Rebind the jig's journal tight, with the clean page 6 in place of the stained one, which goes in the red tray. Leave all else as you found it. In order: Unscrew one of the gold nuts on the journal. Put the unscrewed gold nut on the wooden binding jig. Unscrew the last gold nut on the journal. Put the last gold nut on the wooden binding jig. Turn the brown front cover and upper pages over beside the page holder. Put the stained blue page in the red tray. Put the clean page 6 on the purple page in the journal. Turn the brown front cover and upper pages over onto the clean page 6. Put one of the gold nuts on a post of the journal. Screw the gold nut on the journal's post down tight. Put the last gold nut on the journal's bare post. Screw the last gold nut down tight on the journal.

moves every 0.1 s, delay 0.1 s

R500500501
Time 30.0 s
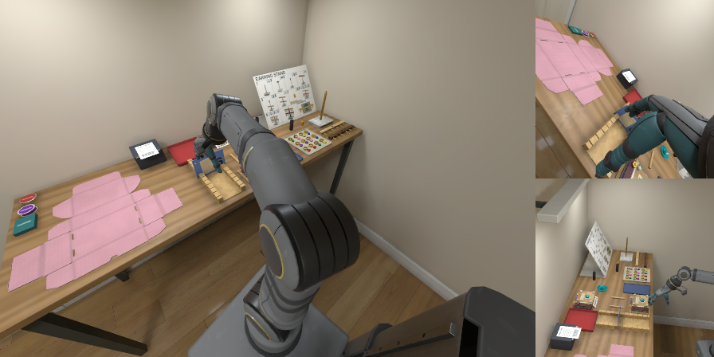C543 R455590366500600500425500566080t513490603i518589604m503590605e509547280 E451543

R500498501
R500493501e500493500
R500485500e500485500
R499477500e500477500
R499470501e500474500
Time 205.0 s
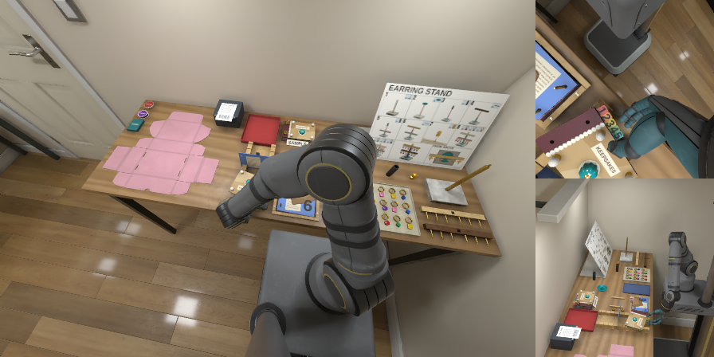C559 R482662320514554583486584447033t512516604i518563605m503563605e524552289 E509560

R513476497493537503500
R516479499495540502500
R517481501496541502500
R518484503497540503500
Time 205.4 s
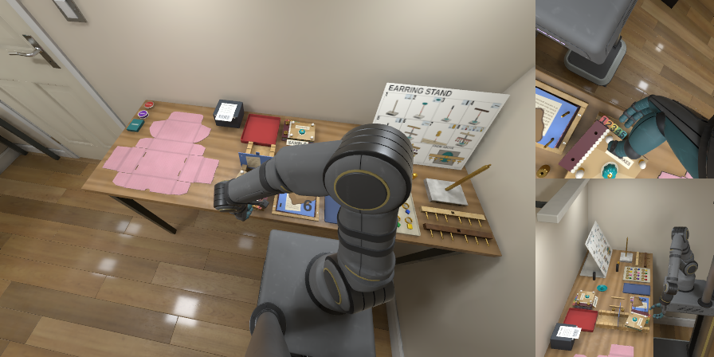C559 R486653318539564566462577448033t512516604i518563605m503563605e530549284 E509560

R518486505497540503500
R519488507497540503500
R520490508497540503500
R520492511498540504500
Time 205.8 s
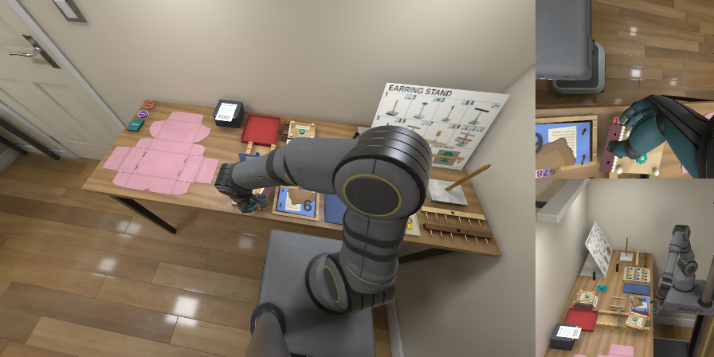C559 R493648318562568539439573469033t512516604i518563605m503563605e532547282 E509560

R521494512498540504500
R522495514499540504500
R523497515500540504500
R524499516500540504500
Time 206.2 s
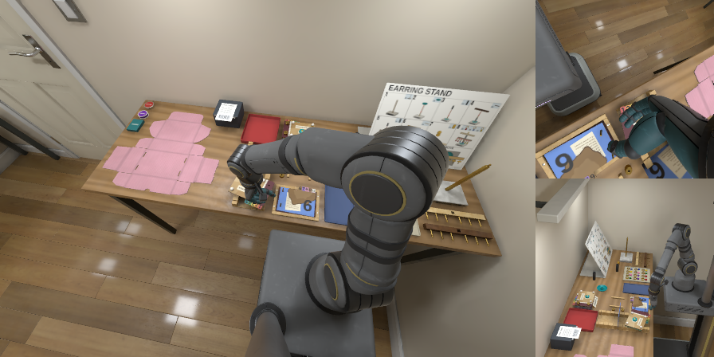C559 R500646320570572505428570500033t512516604i518563605m503563605e535547282 E509560

R524501516500540504500
R524502517501540504500
R525504519502540504500
R526505520502540504500
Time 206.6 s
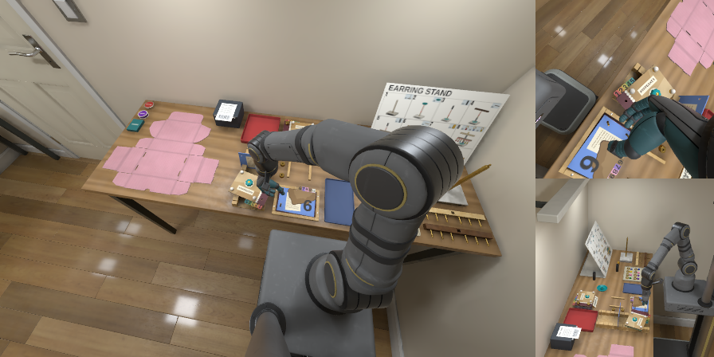C559 R508646324561575473433566534033t512516604i518563605m503563605e538547282 E509560

R526508522502540504500
R527510523503540503500
R527512524503539503500
R528514525504539502500
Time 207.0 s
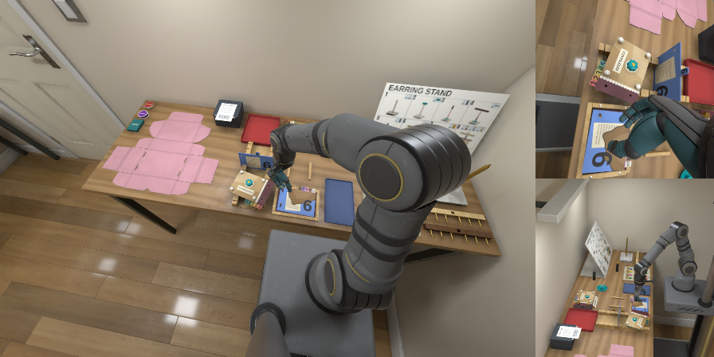C559 R515649331539578451454563563033t512516604i518563605m503563605e540547285 E509560

R528516526504540502500
R528518527504540502500
R527519527504538502500
R524521524504534501500
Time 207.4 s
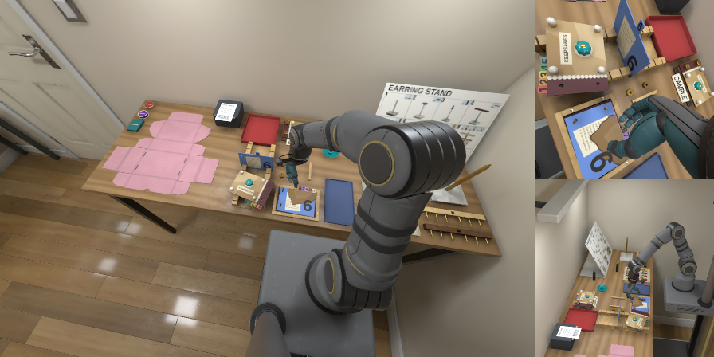C559 R525655340507581442491558581033t512516604i518563605m503563605e543550291 E509560

R517524515502524500500e506511518
R509526506500513500500
R503523499
R500516498
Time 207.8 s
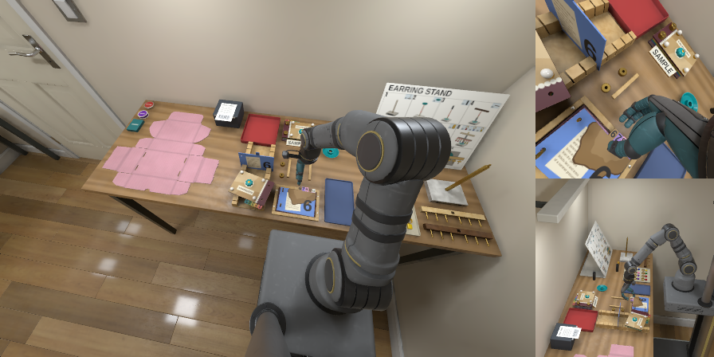C559 R529663345491582444513557581033t512516604i518563605m503563605e545554297 E509560

R500508498500500500500
hold
R501501500
hold
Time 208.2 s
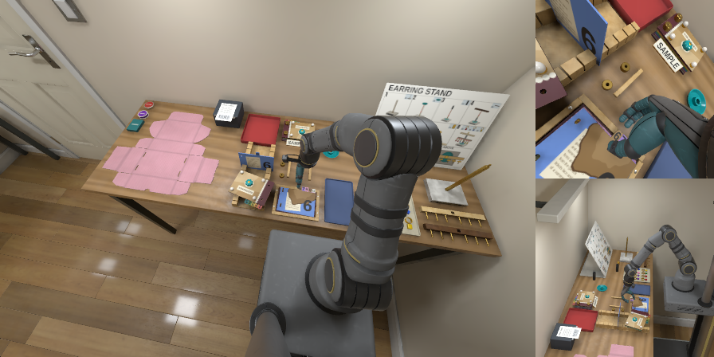C559 R529667345491582443514557581033t512516604i518563605m503563605e545555298 E509560

hold
R500504499
R499509498500500501500
R498511497
R499509496
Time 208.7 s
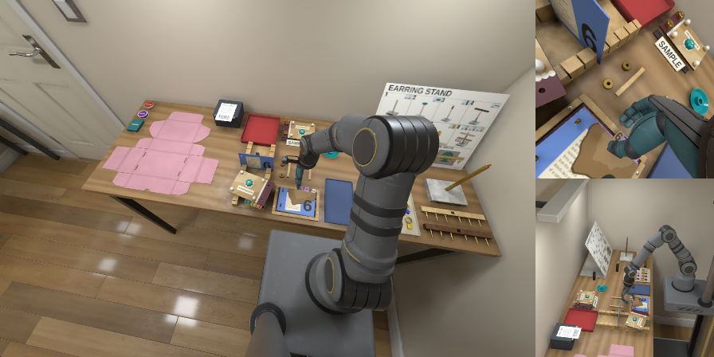C559 R529669344490582443513557581033t512516604i518563605m503563605e545556299 E509560

R499505495
R500502494
R500498496497500500500
R500496498494500501500
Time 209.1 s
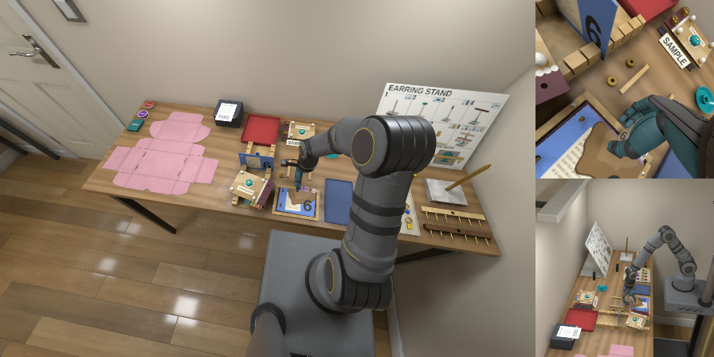C559 R529670343490582443513557581033t512516604i518563605m503563605e544556299 E509560

R500494500489500502500
R501494501486500503500
R501493501482500503500
R501494500481500503500
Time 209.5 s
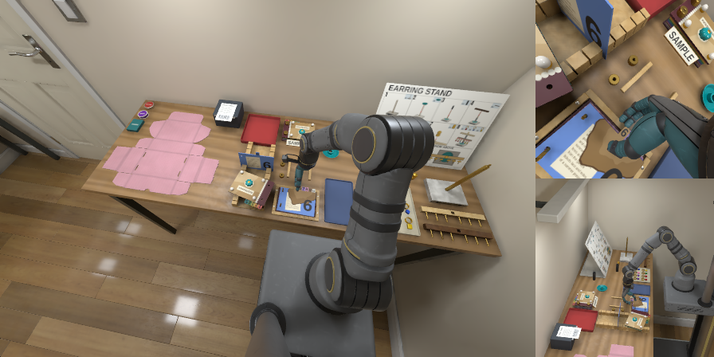C559 R528668342488574434512567573034t512516604i518563605m503563605e546558301 E509560

R501494500481500503500
R500495500482500503500m501498500
R500496500483500503500m500499500
R499497499484500503500
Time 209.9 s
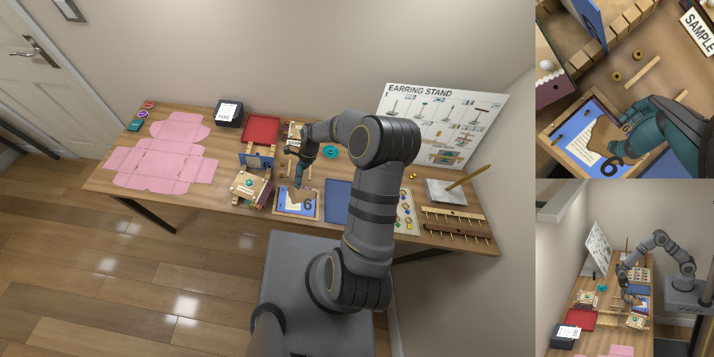C559 R528666342486555418509584554033t512516604i518563605m504562605e548566309 E509560

R499498499485499503500
R499499498486500502500
R499500498487500502500
R499500497487500502500
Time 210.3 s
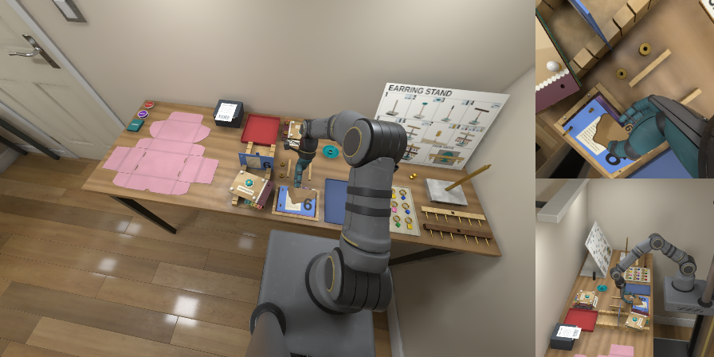C559 R528665341485540409506592539033t512516604i518563605m503562605e548572313 E509560

R499500497489500502500
R499500497491500502500
R499500498494500501500
hold
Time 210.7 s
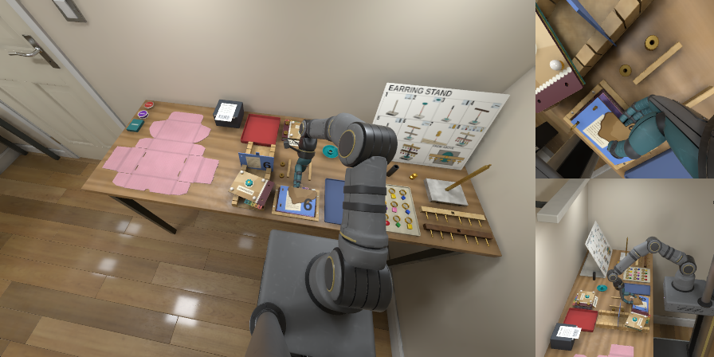C559 R527665340484529406504596529033t512516604i518563605m503562605e549576316 E509560

hold
hold
R501500499499500500500t500503500i500498500m500497500
R501501499497500501500t500508500i500492500m500492500
R501503499496500501500t500512500i500489500m500488500
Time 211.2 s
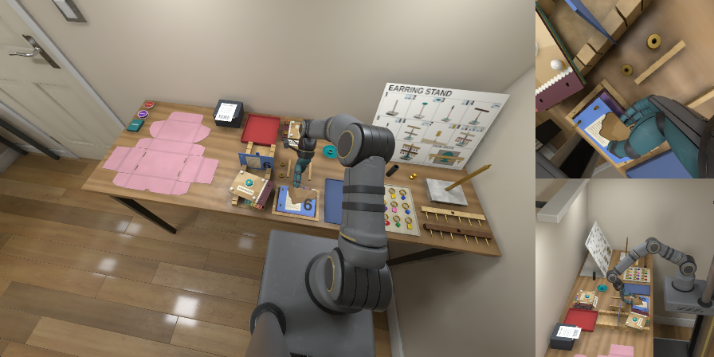C559 R527665340484527405504596527031t512517604i518562605m503561605e548578317 E509560

R501503500t500506500i500493500m500495500
R501504500498500500500t501506499i500497499m500498499
R501503500498500500500t501513496i499492497m500496498
R501504500t502520493i499487496m501492497
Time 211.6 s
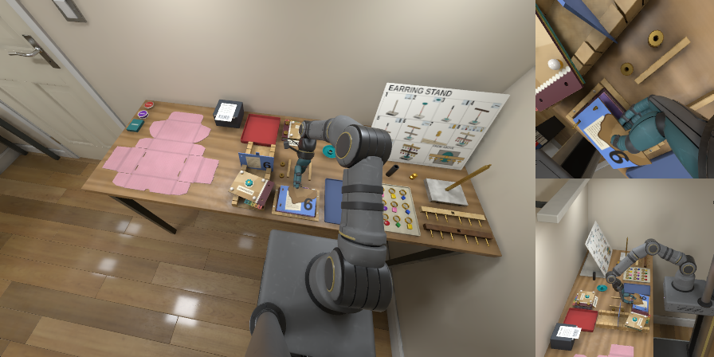C559 R527666340484524404503597523015t513526604i518554605m503554605e549580318 E509560

R501504501t502517493
R500504501499500500500
R500503501t501510496i500491497m500497499
Rm500496499
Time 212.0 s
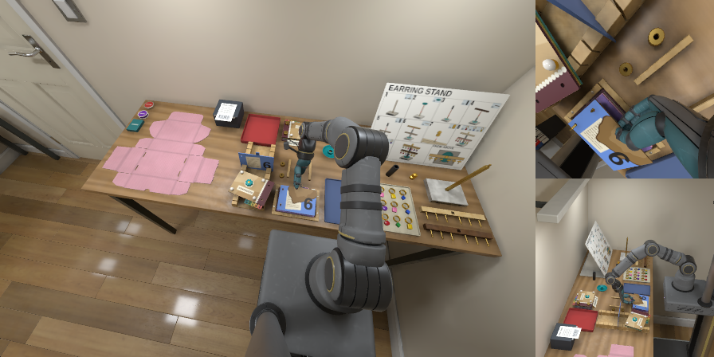C559 R527667340484522404504598522000t514538601i517547604m504548603e548583319 E509560

R501502500i500491496
R501501500m500496499
Rt501507497i499493497
Rt501505499i499495499m500498500
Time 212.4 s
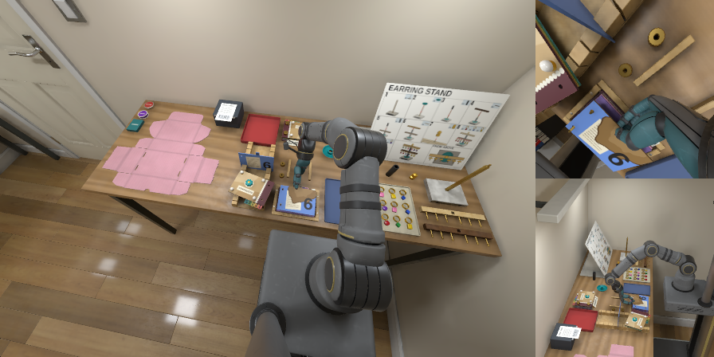C559 R527668340484522404504598521000t514537602i518546603m504547604e548583319 E509560

Rt500502500i500497500m500499500
Rt500501500i500498500m500501500
hold
Rt501507497i500495497m500499499
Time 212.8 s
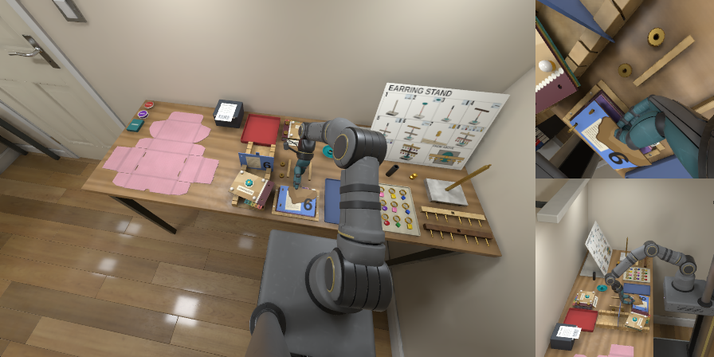C559 R527668340484522404504598521000t513535603i518547604m504547604e548583319 E509560

Rt501509496i500493497m500498499
Rt501510496m500497499
R501500500499500501500
hold
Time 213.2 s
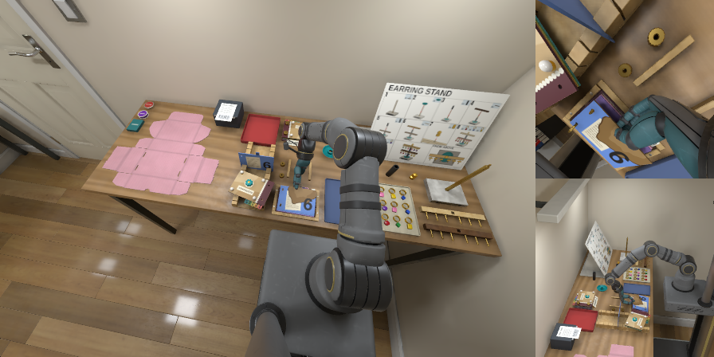C559 R527668340484522404504598522000t514536602i518546604m504547604e548583319 E509560

R501499500498500501500i499493497
R500499500497500500500
R500498500497500500500
R500498501496500501500
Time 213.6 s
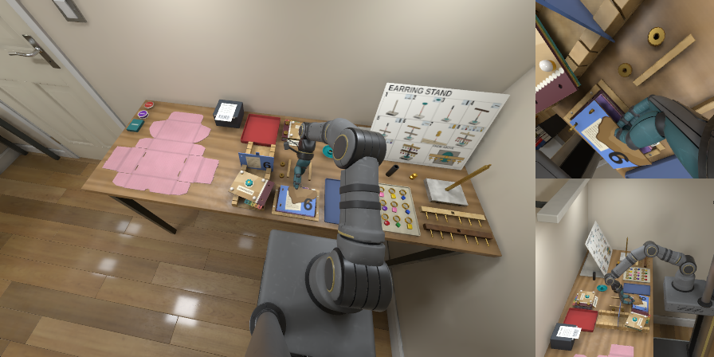C559 R527668340484520403503598520000t514536602i517546604m504546604e548584319 E509560

R501497501496500501500
R501497501495500501500
R501497501495500501500
R501497501495500501500
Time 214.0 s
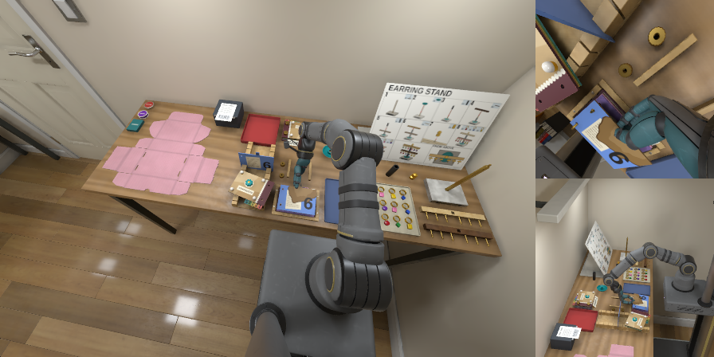C559 R527667341484515403502599515000t514536602i517546604m504546604e548586320 E509560

R501497501496500501500
R501496501496500500500
R501496500497500500500
R501495500
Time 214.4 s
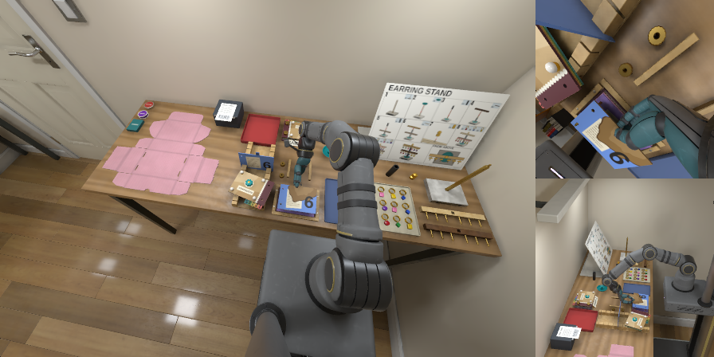C559 R527666341484510402501599510000t514536602i517546604m504546604e548589321 E509560

R500495500499500501500
R500494500
R500493500
R501492500
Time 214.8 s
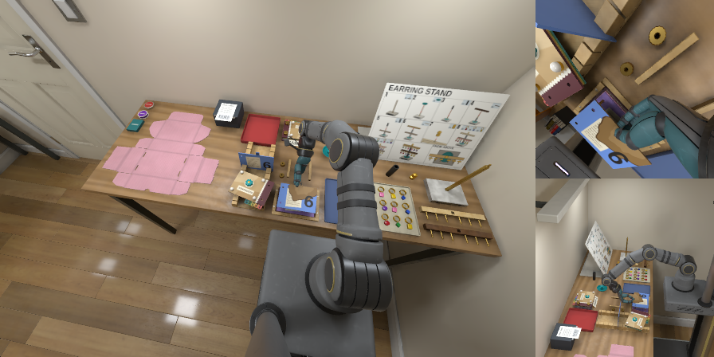C559 R527664341484508402501600508000t514536602i517546604m504546604e548589321 E509560

R501492499501500500500
R501492499
R500492500502500499500
R500494500
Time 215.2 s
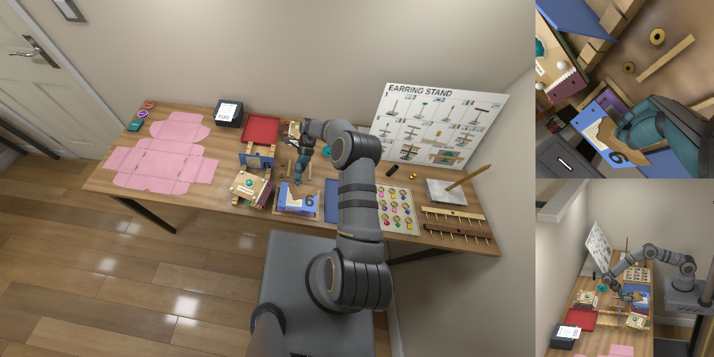C559 R528662341484509402501600509000t514536602i517546604m504546604e548587320 E509560

hold
hold
hold
R504493505503500500500
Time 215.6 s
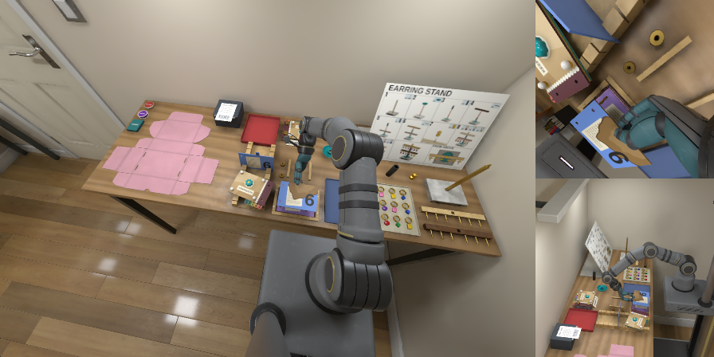C559 R527660341484510402502600510000t514536602i517546604m504546604e548585320 E509560

R507485511507500499500
R512473520514500498500
R515463526519499497500
R518454534525499496500
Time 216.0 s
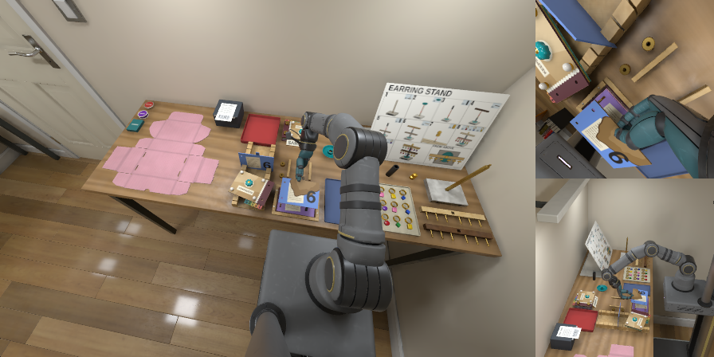C559 R530655345484520403503598520000t514536602i517546604m504546604e549579317 E509560

R519449539528499495500
R516448545532500494500
R511450549534500494500
R502455554536499494500
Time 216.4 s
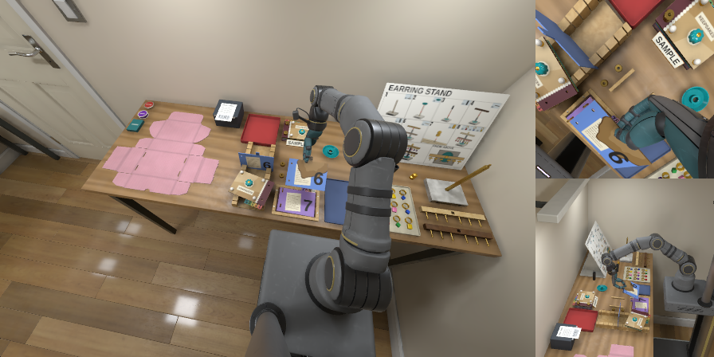C559 R536640359487552415509586551000t514536602i517546604m504546604e548567310 E509560

R495462556538499493500
R486470559539499493500
R479477559539499493500
R472485559538499494500
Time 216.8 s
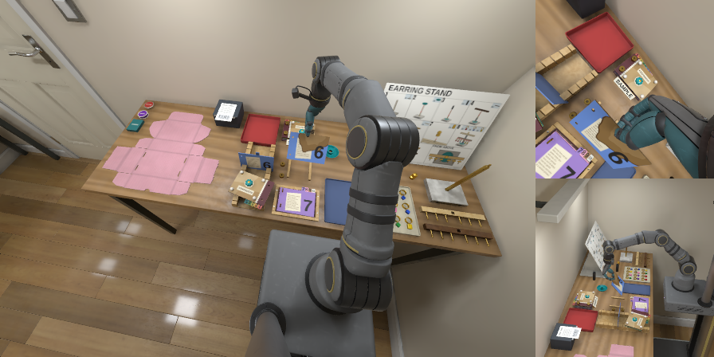C559 R534628380493584446514554583000t514536602i517546604m504546604e544562306 E509560

R466493557537499494500
R462500555535500495500
R458506553533499495500
R455512550531499495500
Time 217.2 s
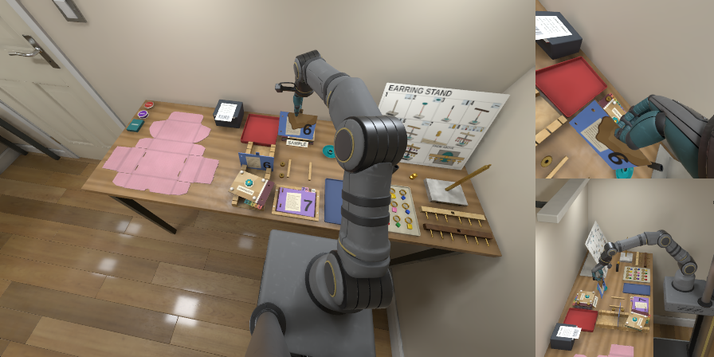C559 R523626401500599485516514598000t514536602i517546604m504546604e537563306 E509560

R452518547529499495500
R450522544527499496500
R449525542525499496500
R450527541524499496500
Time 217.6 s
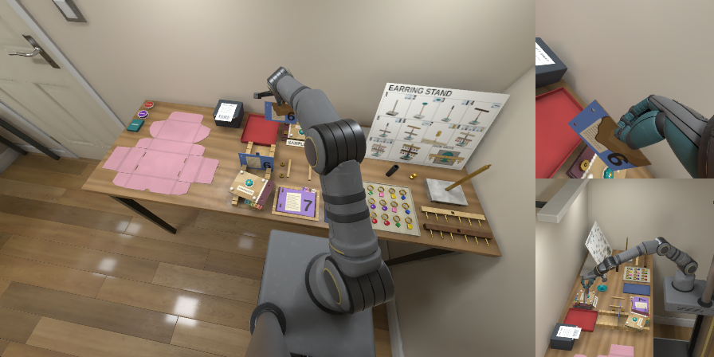C559 R508631418506598518515481597000t514536602i517546604m504546604e523573311 E509560

R453529538522500496500
R464534528517499497500
R477537516511499499500
R490535507
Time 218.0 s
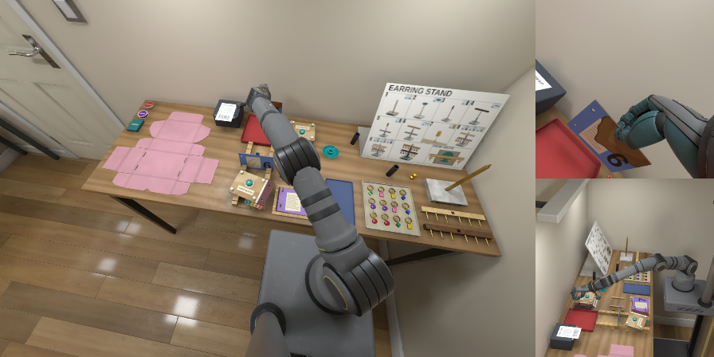C559 R494639430510592539513460591000t514536602i517546604m504546604e514590315 E509560

R497528502503500500500
R500518500
hold
hold
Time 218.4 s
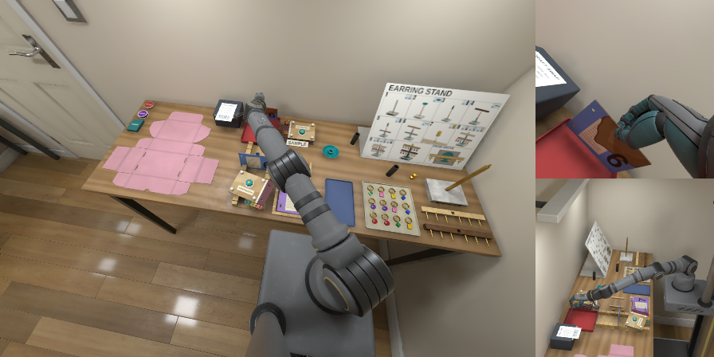C559 R491649432510589544512455589000t514536602i517546604m504546604e512600316 E509560

R501500500
hold
hold
Rt501508497m500496498
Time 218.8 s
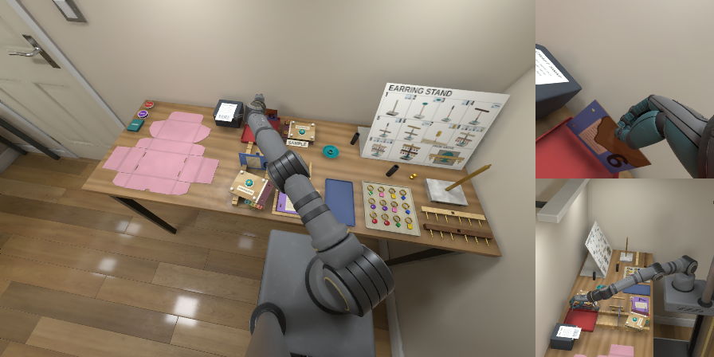C559 R491650432510589544512455589000t514536602i517546604m504546604e512600316 E509560

hold
R501501499502500500500
R501503499503500499500
R501505499505501498500
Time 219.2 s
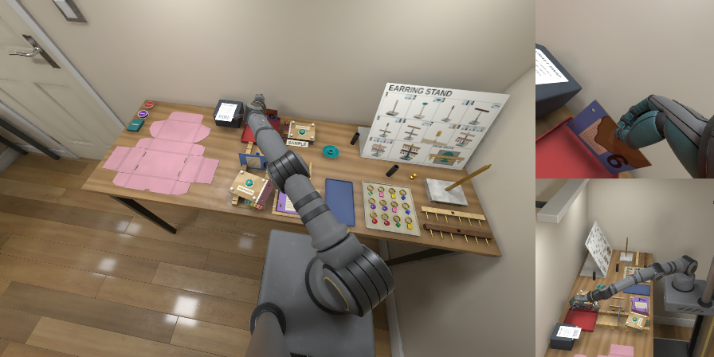C559 R491650432510589545512454588000t514536602i517546604m504546604e511600315 E509560

R502505499505501498500
R502505499505500498500
R502504499505500499500
R501503499
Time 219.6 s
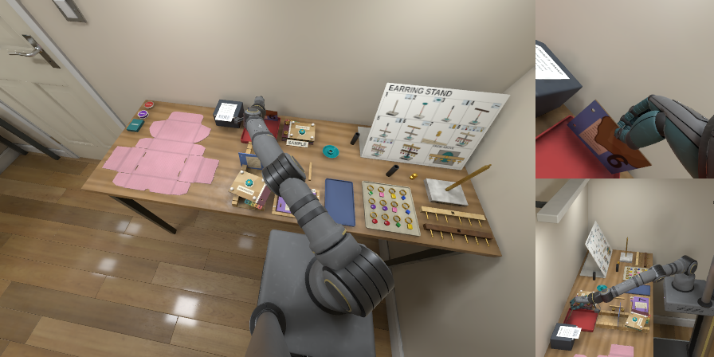C559 R492651432512586549512450586000t514536602i517546604m504546604e509602314 E509560

hold
hold
hold
R502501501498500501500t501507498i500494498m500498499
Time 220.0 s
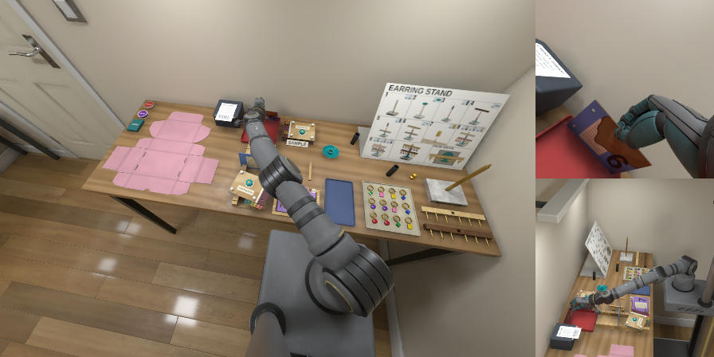C559 R492652432513585551512447584000t514536602i517546604m504546604e507603313 E509560

R503501501496501502500t500502499i500498499m500499499
R504503497493501503500t500499500i500501500m500501500
R505505492491501504500i500501500m500501500
R504508488488501504500t500498500i500502500m500502500
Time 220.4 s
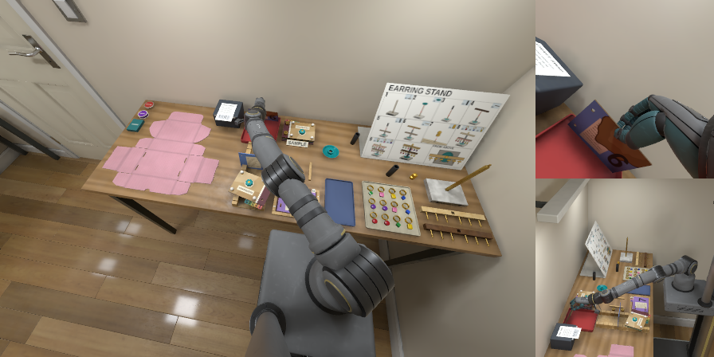C559 R492653432511587548513451586000t514535603i517547604m504547604e509602314 E509560

R504510485487501505500t500498500i500502500m500503500
R502514483488501504500t500493500i500506500m500507500
R501517481490501504500t499486501i500513501m500512501
R500522481492500503500t499484501i500513501m500513501
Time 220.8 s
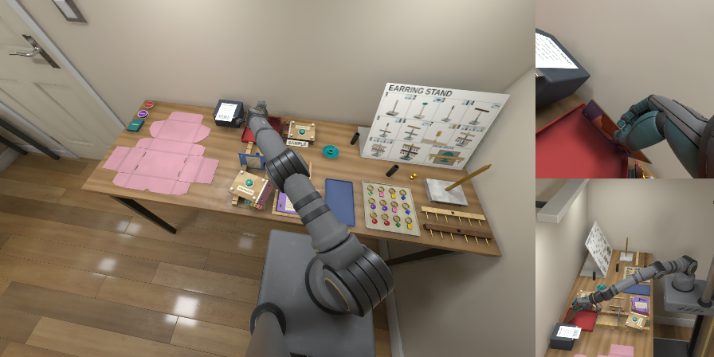C559 R493657427507593536516464592005t514532603i517550604m504550604e511597315 E509560

R499524483493500502500t499488501
R499524487494500501500t500493501
R499522491
R500517493497500501500i500501500
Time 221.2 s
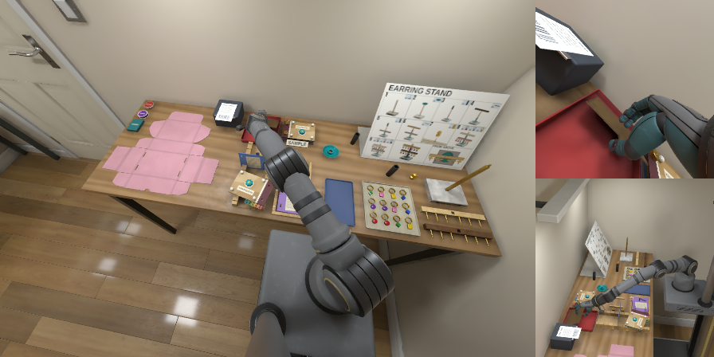C559 R492665421505596527517472594033t512517604i517562605m504563605e510595314 E509560

R500512493497500501500t500499500
R500507492497500501500
R500503492497500500500
R499500494497500501500
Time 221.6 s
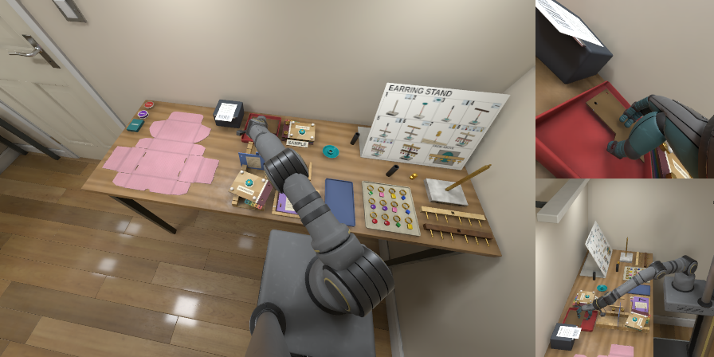C559 R492670418504597524518476595035t513515604i518563605m504563605e510596314 E509560

R499496496497500501500
R501487500e509490503
R502480502499500500500
R502482502
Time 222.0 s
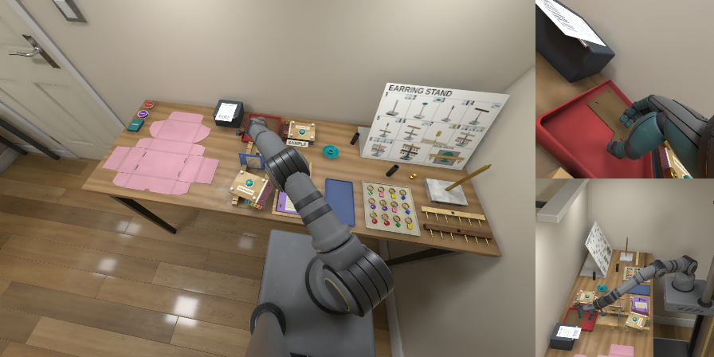C559 R491669416503598521518479596035t513515604i518563605m504563605e511594314 E509560

R501489501
hold
hold
hold
